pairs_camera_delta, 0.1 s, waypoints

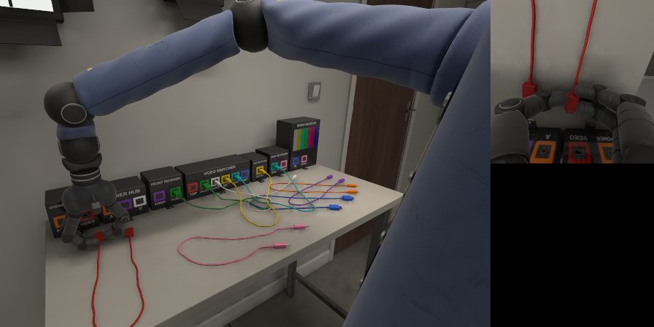R -380 200 689, -6 91 41, -83 18 -53, 12, tips 0 -19 158, 15 13 159, -15 17 160. Base. Camera 423, 0 -95 -33

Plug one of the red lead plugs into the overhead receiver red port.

position x=+0 y=-31 z=-11 rotation rx=+0.0 ry=+0.5 rz=+0.3 grip=-12 thumb thumb_x=+0 thumb_y=+10 thumb_z=-5 index index_x=+0 index_y=-6 index_z=-3 middle middle_x=+0 middle_y=-10 middle_z=-4 | base forward=+0 left=+0 turn_left=+0.0
